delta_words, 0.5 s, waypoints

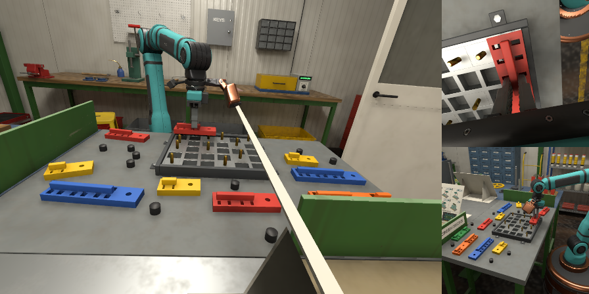R -78 225 719, 0 100 0, -4 0 100, 11. Camera 303, 3 39 92, 100 -7 0

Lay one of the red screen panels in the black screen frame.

R down 23 tipaway 0 close 11
